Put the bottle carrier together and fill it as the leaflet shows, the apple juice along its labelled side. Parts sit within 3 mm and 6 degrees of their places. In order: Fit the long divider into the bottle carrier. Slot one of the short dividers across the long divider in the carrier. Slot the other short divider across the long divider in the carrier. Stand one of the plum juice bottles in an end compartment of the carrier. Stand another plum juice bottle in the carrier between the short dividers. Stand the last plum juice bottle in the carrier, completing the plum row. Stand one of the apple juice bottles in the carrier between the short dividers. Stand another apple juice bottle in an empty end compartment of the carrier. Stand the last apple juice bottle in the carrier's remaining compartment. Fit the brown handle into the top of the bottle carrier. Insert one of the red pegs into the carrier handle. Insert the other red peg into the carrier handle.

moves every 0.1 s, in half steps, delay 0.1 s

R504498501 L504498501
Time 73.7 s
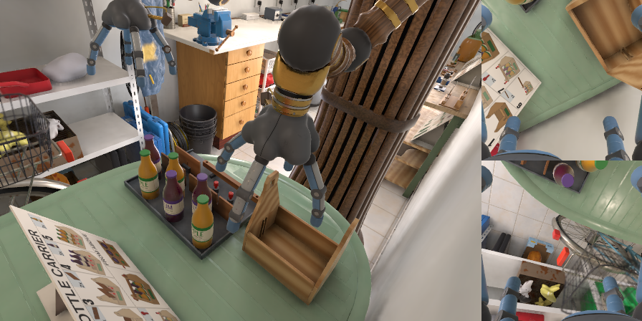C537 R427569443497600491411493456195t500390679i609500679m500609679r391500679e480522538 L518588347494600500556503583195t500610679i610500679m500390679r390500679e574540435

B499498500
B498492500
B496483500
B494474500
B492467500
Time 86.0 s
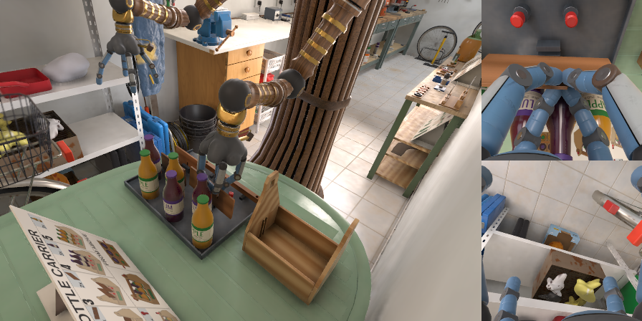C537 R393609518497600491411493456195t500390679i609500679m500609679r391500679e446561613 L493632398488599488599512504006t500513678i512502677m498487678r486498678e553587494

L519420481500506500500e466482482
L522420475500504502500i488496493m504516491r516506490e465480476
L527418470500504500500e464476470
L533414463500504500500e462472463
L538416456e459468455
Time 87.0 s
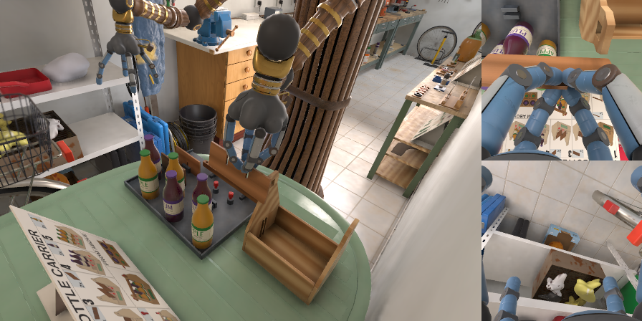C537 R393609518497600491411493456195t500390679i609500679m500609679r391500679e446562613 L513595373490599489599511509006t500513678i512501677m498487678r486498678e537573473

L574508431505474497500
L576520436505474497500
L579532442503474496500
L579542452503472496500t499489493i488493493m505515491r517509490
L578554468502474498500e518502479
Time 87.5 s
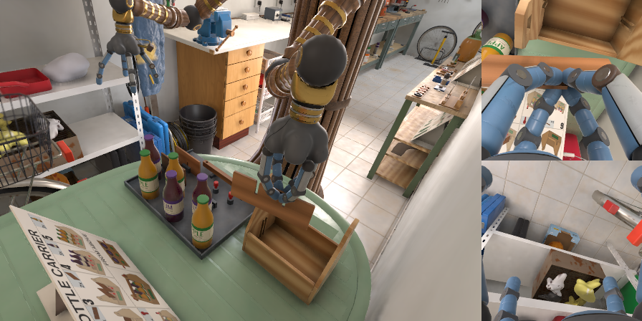C537 R393609518497600491411493456195t500390679i609500679m500609679r391500679e446562613 L534602356495600492594507534006t500513678i512501677m498487678r486498678e540570459

L576562484502476498500
L568564503502478498500
L558562520502484498500t499489494i488492493r517510490
L542550525500490498500
L527534521500494500500
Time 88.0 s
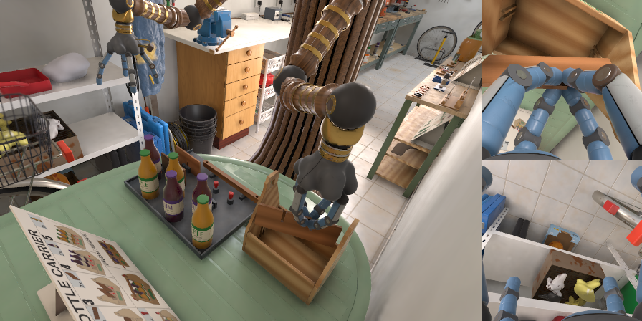C537 R393609518497600491411493456195t500390679i609500679m500609679r391500679e446561613 L551619357498600494586505550006t500513678i512501677m498487678r486499678e547576461

L512518514t499488493r517511489
hold
hold
hold
Lt499488493i488491493m506515491
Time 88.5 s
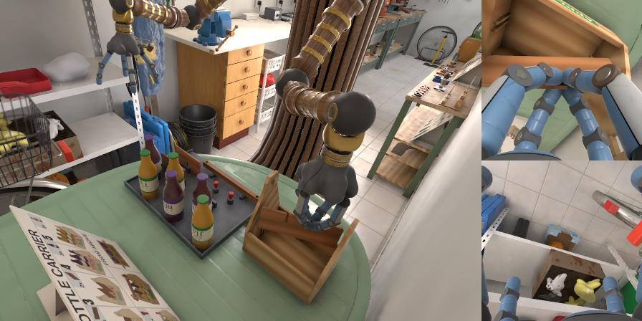C537 R393609518497600491411493456195t500390679i609500679m500609679r391500679e446561613 L552621358498600494586505551006t500513678i512501677m498487678r486499678e548577463

Lt499488493
Lt499488493
L502498502t499488493
Lt499488493i488490493m507515491
Lt499488493
Lt499488493
Lt499488493
Lt498488493
L502500500500504500500t498488493
L500500498500510500500t498488493
L501502496500518500500t498488493
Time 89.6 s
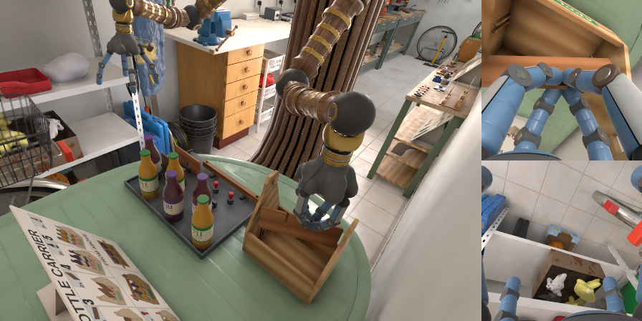C537 R393609518497600491411493456195t500390679i609500679m500609679r391500679e446561613 L552621358498600494588505548006t500513678i512501677m499487678r487499678e549578463

L503504494502526502500t498488493
L501506494502532502500t498488493
L501506496500534500500t498488493m508515491e506500491
L499504496498534500500t498488493
L499504496500530502500t498488493
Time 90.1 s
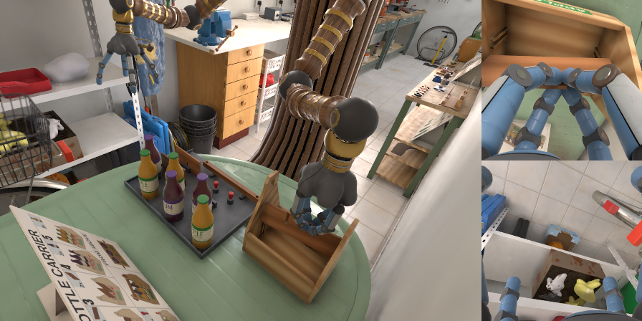C537 R393609518497600491411493456195t500390679i609500679m500609679r391500679e446562613 L552623357496600496598505520006t500513678i512501677m499487678r487499678e551578461

L500506498500522502500t498488493
L500508498500514500500t498488493
L500512500500508500500t498488493
L502516500t498488493
L502520500t498488493
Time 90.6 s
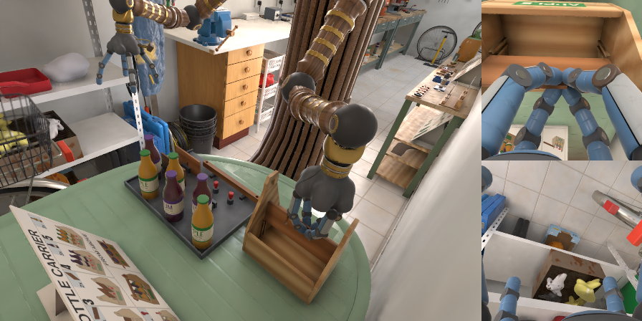C537 R393609518497600491411493456195t500390679i609500679m500609679r391500679e446562613 L551626356495600497600505507006t500513678i513501677m499487678r487499678e554579460

L502524500t498488493
L502530502t498488493
L502534502t498488493r516511490
L502536500t498488493
L502536500t498488493
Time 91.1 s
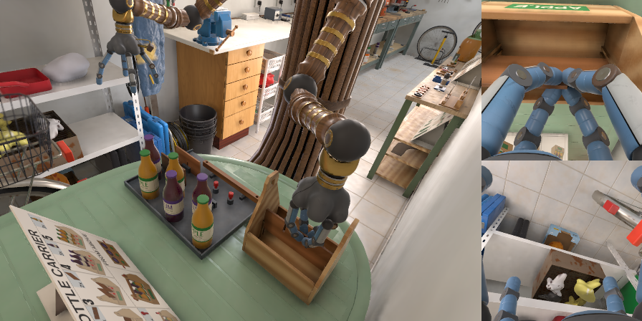C537 R393609518497600491411493456195t500390679i609500679m500609679r391500679e446562613 L551635356495600497600505508006t500513678i512501677m499487678r487499678e556581461

L502532500t498488493m509515491e499500504
L502530502t498488493
L502522502t498488493
L502516502t498488493
Lt498488493
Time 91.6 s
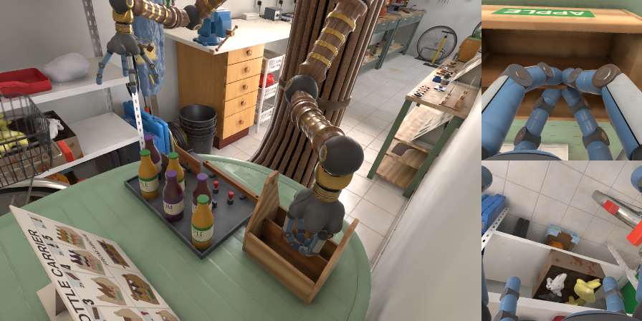C537 R393609518497600491411493456195t500390679i609500679m500609679r391500679e446561613 L551643356495600497600505508006t500513678i513501677m499487678r487499678e557582462

L502500500t498488493
Lt498488493
Lt498488493
Lt498491495i491493495m504512494r512508493
Lt499497498i497497498m502504498r504503498
Lt500501500i501500500m500499500r499500500
Lt500501500r499500500
Lt500502500i502499500m501498500r499501500
Lt500502500i503499500m501498500r498501500
Lt500506499i507499500m501494499r494501499
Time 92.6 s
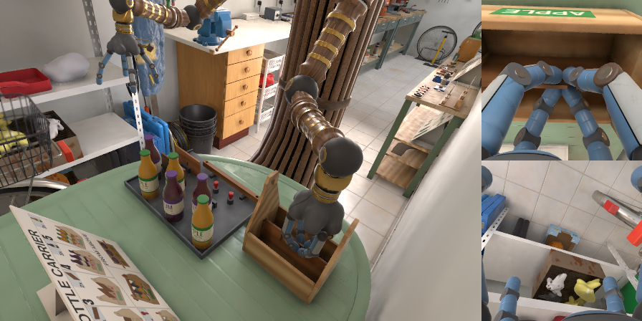C537 R393609518497600491411493456195t500390679i609500679m500609679r391500679e446561613 L551643356495600497600505508012t500516679i515502677m498484679r484498679e557582462

Lt500510500i511499501m501491500r490502500
Lt500508500i509499501r492502500
Lt500504501i505499501m501495501
L502498502r499500501
L502486502
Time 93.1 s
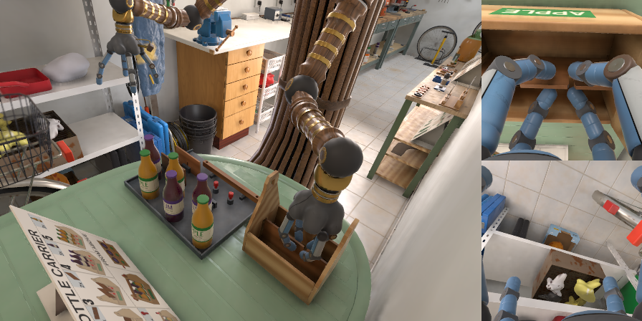C537 R393609518497600491411493456195t500390679i609500679m500609679r391500679e446561613 L551643356495600497600505508030t500525679i525500678m499476679r475500678e557582462

L502470500
L502444500
L502422500
L500412500e475480482
L500414500e473476479
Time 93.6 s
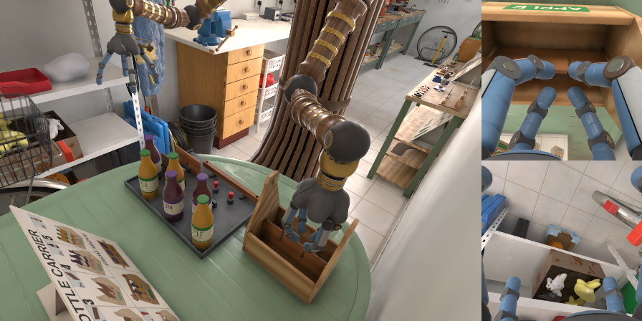C537 R393609518497600491411493456195t500390679i609500679m500609679r391500679e446562613 L551629356495600496600505508030t500525679i525500678m500475679r475500679e554580461

L502436502e481480483
L502460500
L502482500
hold
hold
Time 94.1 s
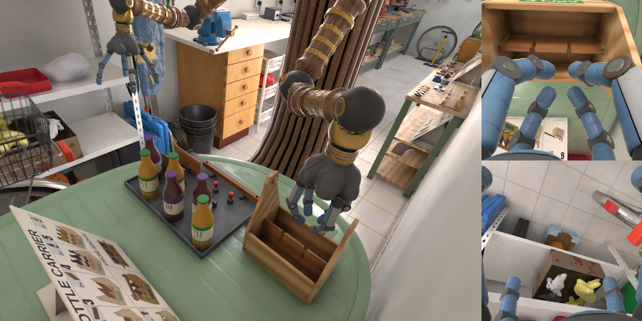C537 R393609518497600491411493456195t500390679i609500679m500609679r391500679e446561613 L551617356495600497600505508030t500525679i525500678m500475679r475500679e551577458

Li501500501r499500500
Lt500512504i517500506m500488504r483500505
Lt500540508i556500508m500460508r441500507
Lt500564505i597500492m500436505r414500498
Lt500559499i593500479m500435499r405500477
Lt500544492m500450492r437500476
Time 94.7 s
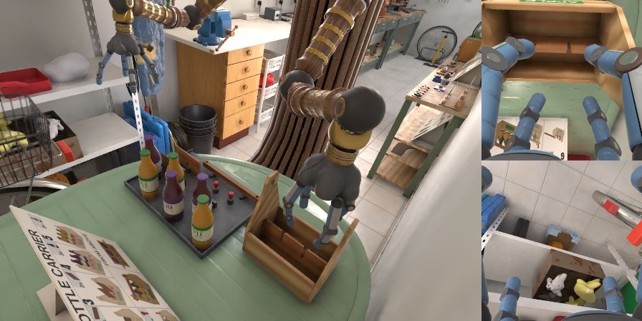C537 R393609518497600491411493456195t500390679i609500679m500609679r391500679e446561613 L551617356495600497600505508129t500576687i597500684m500428687r408500685e551577458

Lt500525493i526500485r468500482
Li515500489r484500488
Li511500492r491500492
hold
L500498502t500493500m500502500
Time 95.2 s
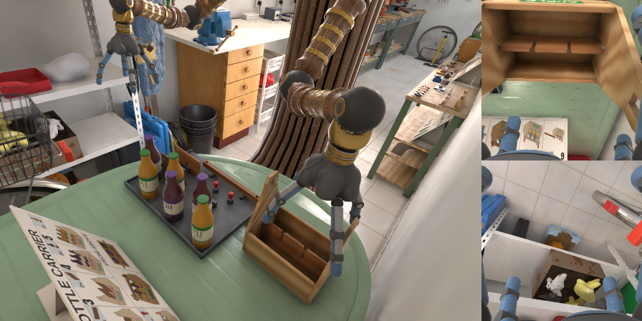C537 R393609518497600491411493456195t500390679i609500679m500609679r391500679e446561613 L551617356495600497600505508195t500611679i645500659m500391679r356500659e551577458

L492496509500498500500t500486500m500508500
L478492521500496502500m500512500
L455486537500492502500t500492499m500511499
L437480552500488502500t500495499m500511499
L425478562500486502500t500495500m500511500e470502548
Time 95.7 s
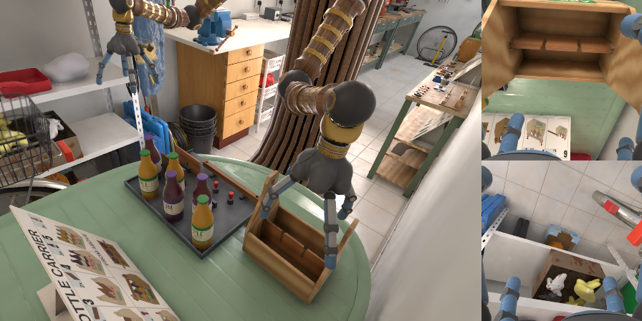C537 R393609518497600491411493456195t500390679i609500679m500609679r391500679e446561613 L544615362494600496599506512172t500596679i645500659m500404679r354500657e549579465

L418478565501486504500t500495500m500512500e467500551
L416480567501484504500t500493500m500513500e471498550
L418484567501484504500t500492500m500512500e473498550
L420486566501486504500t500492500m500512500
L422492564501486504500t500492500m500512500
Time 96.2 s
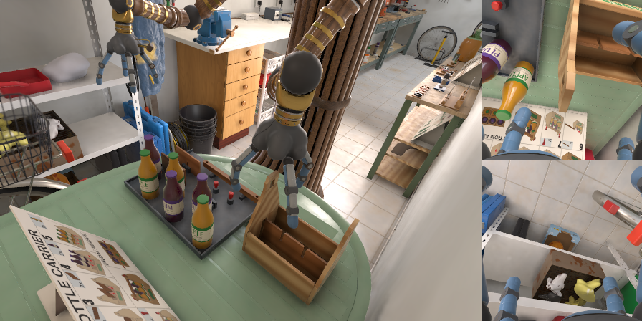C537 R393609518497600491411493456195t500390679i609500679m500609679r391500679e446561613 L521610381492599494596510527143t500585679i645500659m500422679r354500657e543580481

L426496565501484504500t500492500m500512500
L433502564501484504500t500492500m500512500e484496550
L439506563501484504500t500492500m500512500e487498551
L442510565501484504500t500492500m500512500e496502550
L449516564501486504500t500489500m500512500e504506549
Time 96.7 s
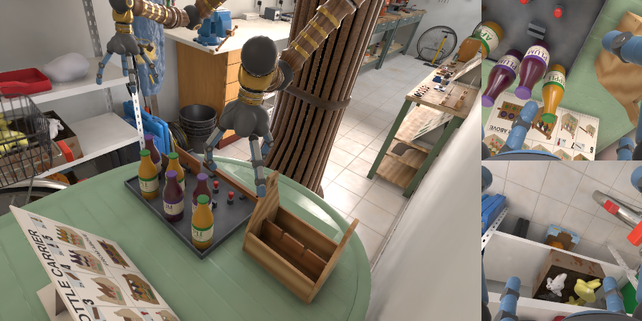C537 R393609518497600491411493456195t500390679i609500679m500609679r391500679e446561613 L501610399489599492590513542113t500572679i645500659m500440679r354500657e541581496

L455518563499486504500t500488500m500512500e508506548
L459520562499484504500t500488500m500512500e511506546
L460520558499486504500t500488500m500512500e511506542
L462522557499486504500t500488500m500512500e510504538
L465524553499486504500t500488500m500512500e510504536
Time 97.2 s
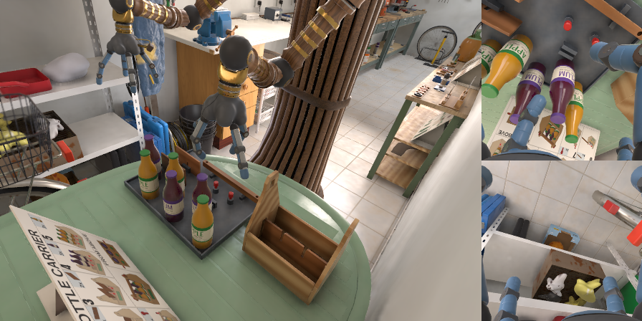C537 R393609518497600491411493456195t500390679i609500679m500609679r391500679e446561613 L488616416487599489582516555076t500554679i645500659m500458679r354500657e546583510

L467526551500488502500t500488500m500512500e511502532
L467526549500488502500t500488500m500512500e509500530
L466526547499490504500t500488500m500513500e508500528
L466526545499490504500t500488500m500506500
L469526541500490502500t500488500m500506499
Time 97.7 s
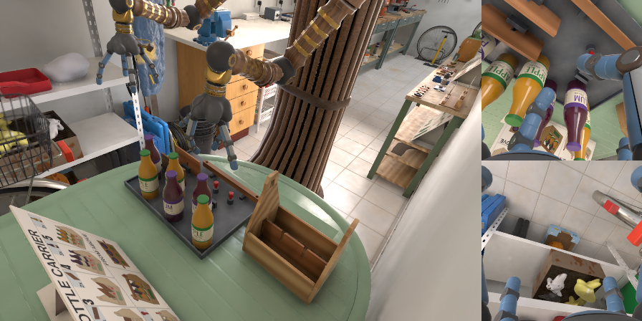C537 R393609518497600491411493456195t500390679i609500679m500609679r391500679e446561613 L478623430487598487574519564039t500535679i645500659m500476680r354500657e550584519

L469526539500490502500t500488500m500504500
L469526537500490502500t500498499i501500499m500506498r500500501
L472526534499490504500t500493496i498500501m500514493r504500504
L477520529499492504500t500496500i501500499m500501500r500501500
L484514524500496502500t500493498i501500499m500506497r502500502e493494515
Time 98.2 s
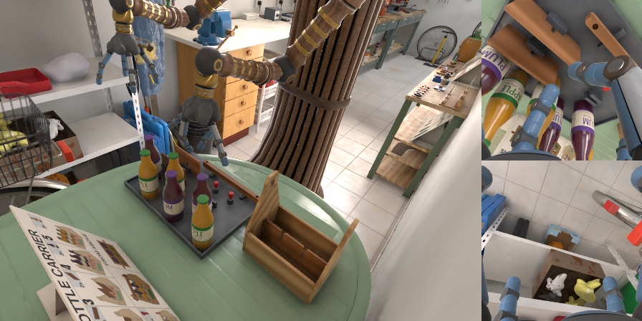C537 R393609518497600491411493456195t500390679i609500679m500609679r391500679e446561613 L469631440486598485567521572015t500522677i642500661m500487676r356500659e552584524

L494508513t500490495i499500500m500512493r505500504
L501502504500500500500t500500501i504500496m500495502r499500499
hold
L502498498i505500496
Li505500496r498500498
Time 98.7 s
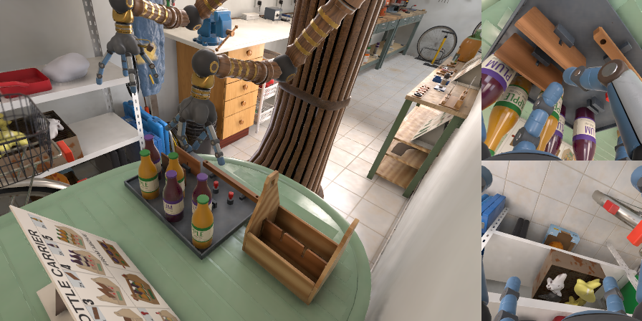C537 R393609518497600491411493456195t500390679i609500679m500609679r391500679e446561613 L467633443486598484566521572015t500518678i641500662m500484677r356500659e551584525

L502506500i505500496
L502516500
L502524498
L502528498
L504526501
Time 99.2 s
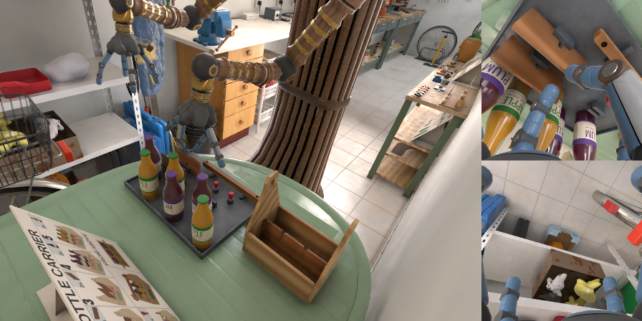C537 R393609518497600491411493456195t500390679i609500679m500609679r391500679e446561613 L467637442486598484566521572018t500519679i645500658m500481678r354500658e552585524

L504524501
L502520498
L502516498
hold
hold
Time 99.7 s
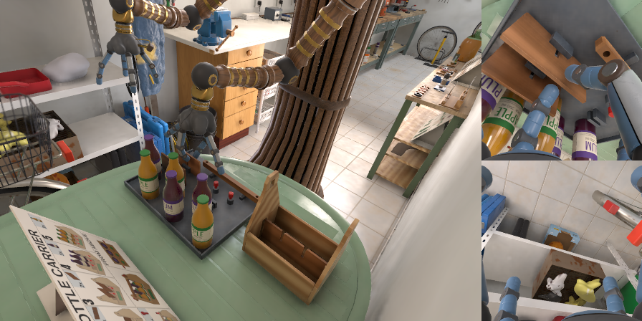C537 R393609518497600491411493456195t500390679i609500679m500609679r391500679e446562613 L467643442486598484566521572018t500519679i646500658m500481678r354500658e554586523

L504498501
hold
hold
hold
Lt500495500m500504500
hold
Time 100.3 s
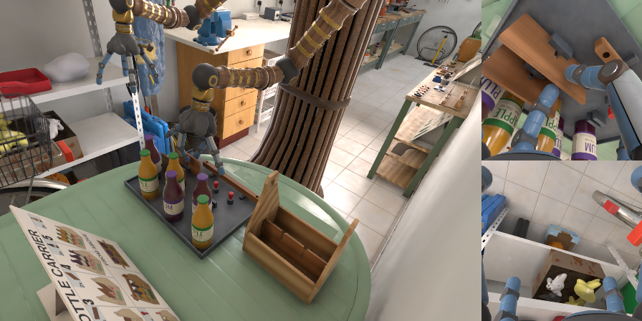C537 R393609518497600491411493456195t500390679i609500679m500609679r391500679e446562613 L467643442486598484566521572017t500518679i646500658m500481679r354500657e554586523

Lt500495500m500505500
Lt500495500m500505500
Lt500495500m500505500
Lt500495500m500505500
Lt500499499m500501499
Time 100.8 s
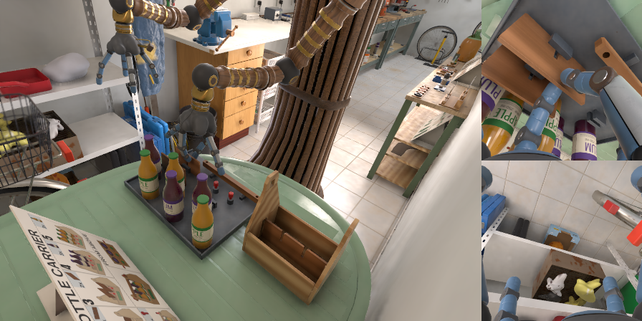C537 R393609518497600491411493456195t500390679i609500679m500609679r391500679e446561613 L467643442486598484566521572004t500511679i646500658m500487680r354500657e554586523

Lt500493495i498500502m500512492r503500503
Lt500486490i494500505m500523484r507500506
Lt500481487i493500506m500528480r508500506
L502492500t500482488i492500506m500527481r508500506
L502478500i492500506r508500506
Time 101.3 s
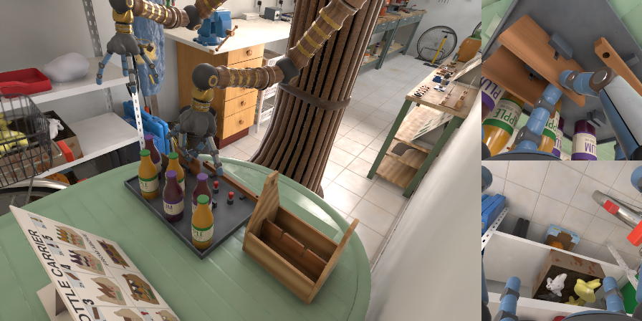C537 R393609518497600491411493456195t500390679i609500679m500609679r391500679e446562613 L467643443486598484566521572000t500509677i639500664m500489678r362500664e554586523

L506466499i492500506r508500505
L511460496i492500505r508500505
L530460491500504502500i492500505r508500505e502500500
L557464485502510500500i492500505r508500505
L581468477502516500500i492500505m500526482r509500505
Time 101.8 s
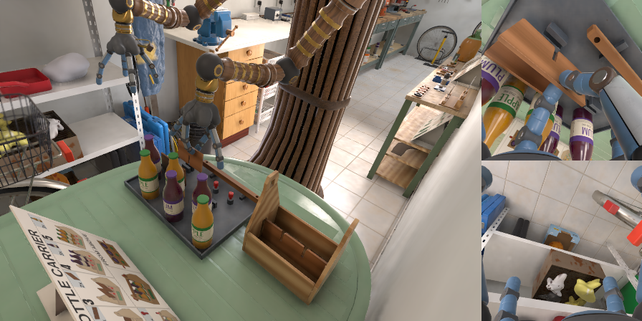C537 R393609518497600491411493456195t500390679i609500679m500609679r391500679e446561613 L474633441485598485568521570000t500509677i627500672m500490677r374500672e557587523

L594468473502520500500r509500504
L602468470502520498500r507500503e556528467
L602468470502520498500e557524463
L600470470502522498500e560522457
L603472466503524496500e559520453
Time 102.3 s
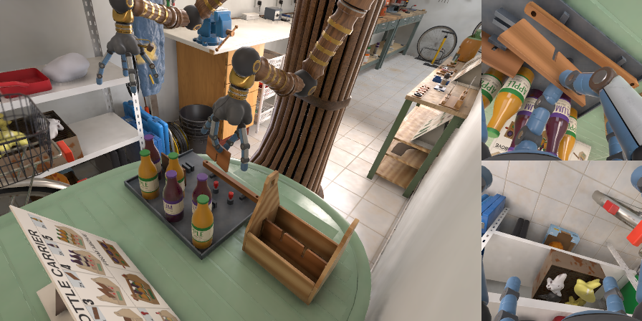C537 R393609518497600491411493456195t500390679i609500679m500609679r391500679e446561613 L500623432482598488581521555000t500509677i621500675m500490677r384500676e576595513

L603474465503524496500e557516453
L602474462502524498500e548512455
L585480467502522498500e520504477
L556490479502514498500e481496503
L535496486502510498500e439486528
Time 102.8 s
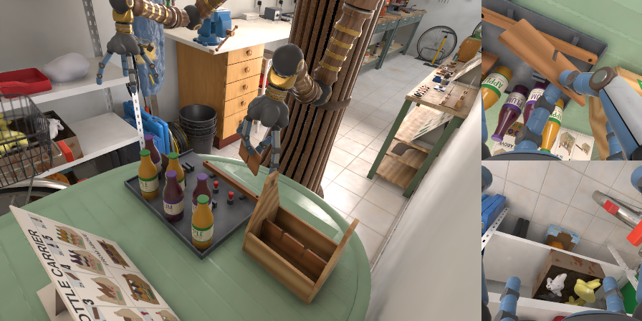C537 R393609518497600491411493456195t500390679i609500679m500609679r391500679e446561613 L522617423481598493590520538000t500509677i621500676m500490677r384500676e583597507

L527496486500508498500e402474542
L525494486500508498500e403468536
L527492486500508498500e422472519
L529494485498506498500e438476508
L530494481498508498500e439476500
